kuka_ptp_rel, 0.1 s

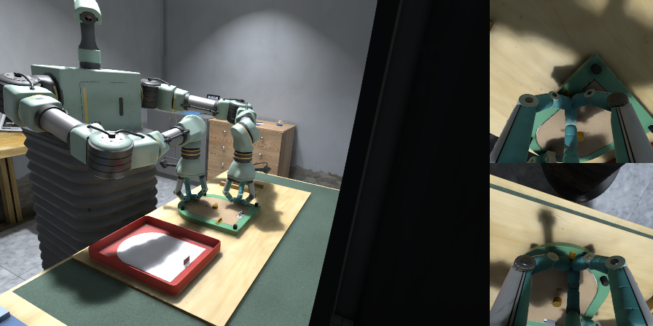R joints 75 -1 -86 99 -145 119 154, 385 100 30, 0 1 -100, 10 100 1, 1, tips 0 -10 132, 7 5 132, -4 7 131. L joints 82 37 -90 95 -129 103 19, 522 192 31, 0 0 -100, 99 -12 0, 0, tips 0 10 133, 5 -6 132, -6 -4 132. Torso joints 335. Base. Camera 984 -553 443, -50 82 -30, 84 54 8

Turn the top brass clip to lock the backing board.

R: PTP_REL {A1 0.05, A2 -0.02, A3 0.03, A4 -0.02, A5 0.04, A6 0.03, A7 -0.01}
R: GRIP(0.0)
R: SET_thumb({thumb_x 0.0, thumb_y -4.5, thumb_z 3.0})
R: SET_index({index_x 5.5, index_y 3.0, index_z 4.0})
R: SET_middle({middle_x -3.5, middle_y 4.5, middle_z 3.0})
L: PTP_REL {A1 0.06, A2 0.01, A3 0.00, A4 0.00, A5 0.03, A6 0.05, A7 -0.03}
L: GRIP(0.3)
L: SET_thumb({thumb_x 0.0, thumb_y 6.0, thumb_z 4.0})
L: SET_index({index_x 6.0, index_y -4.5, index_z 5.5})
L: SET_middle({middle_x -7.0, middle_y -4.0, middle_z 5.5})
